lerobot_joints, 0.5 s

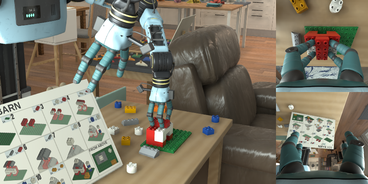R joints 106 24 -116 51 120 -107 108, 531 -236 381, -39 -4 -92, 10 -99 0, 112, tips 19 -66 131, 19 66 131, -19 66 131, -19 -66 131. L joints 65 53 -102 97 69 -61 -34, 428 251 82, 1 -1 -100, -10 100 -1, 32, tips 19 24 130, 19 -24 130, -19 -24 130, -19 24 130. Torso joints 792. Base. Camera 1071 -958 626, -50 81 -30, 85 52 1
{"right_j1.pos": 106.1, "right_j2.pos": 23.8, "right_j3.pos": -115.7, "right_j4.pos": 51.4, "right_j5.pos": 120.5, "right_j6.pos": -106.7, "right_j7.pos": 107.9, "right_grip.pos": 100, "right_thumb_x.pos": 18.6, "right_thumb_y.pos": -65.9, "right_thumb_z.pos": 131.2, "right_index_x.pos": 18.6, "right_index_y.pos": 65.7, "right_index_z.pos": 131.2, "right_middle_x.pos": -18.6, "right_middle_y.pos": 65.8, "right_middle_z.pos": 131.2, "right_ring_x.pos": -18.6, "right_ring_y.pos": -65.7, "right_ring_z.pos": 131.2, "left_j1.pos": 65.2, "left_j2.pos": 53.1, "left_j3.pos": -101.6, "left_j4.pos": 96.9, "left_j5.pos": 69.1, "left_j6.pos": -61.0, "left_j7.pos": -33.7, "left_grip.pos": 29, "left_thumb_x.pos": 18.5, "left_thumb_y.pos": 24.3, "left_thumb_z.pos": 129.6, "left_index_x.pos": 18.6, "left_index_y.pos": -24.2, "left_index_z.pos": 129.9, "left_middle_x.pos": -18.6, "left_middle_y.pos": -24.4, "left_middle_z.pos": 130.2, "left_ring_x.pos": -18.6, "left_ring_y.pos": 24.1, "left_ring_z.pos": 129.8, "t1.pos": 792.3, "forward.pos": 0.0, "left.pos": 0.0, "turn_left.pos": 0.0}

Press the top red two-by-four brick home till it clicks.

{"right_j1.pos": 106.0, "right_j2.pos": 23.8, "right_j3.pos": -115.7, "right_j4.pos": 51.4, "right_j5.pos": 120.5, "right_j6.pos": -106.7, "right_j7.pos": 107.9, "right_grip.pos": 100, "right_thumb_x.pos": 18.6, "right_thumb_y.pos": -65.8, "right_thumb_z.pos": 131.2, "right_index_x.pos": 18.6, "right_index_y.pos": 65.7, "right_index_z.pos": 131.2, "right_middle_x.pos": -18.6, "right_middle_y.pos": 65.7, "right_middle_z.pos": 131.2, "right_ring_x.pos": -18.6, "right_ring_y.pos": -65.7, "right_ring_z.pos": 131.2, "left_j1.pos": 69.1, "left_j2.pos": 55.2, "left_j3.pos": -102.1, "left_j4.pos": 101.1, "left_j5.pos": 70.7, "left_j6.pos": -64.2, "left_j7.pos": -32.8, "left_grip.pos": 27, "left_thumb_x.pos": 18.5, "left_thumb_y.pos": 23.0, "left_thumb_z.pos": 129.7, "left_index_x.pos": 18.6, "left_index_y.pos": -19.6, "left_index_z.pos": 129.1, "left_middle_x.pos": -18.6, "left_middle_y.pos": -19.1, "left_middle_z.pos": 129.4, "left_ring_x.pos": -18.6, "left_ring_y.pos": 19.8, "left_ring_z.pos": 129.0, "t1.pos": 792.5, "forward.pos": 0.1, "left.pos": 0.0, "turn_left.pos": 0.0}
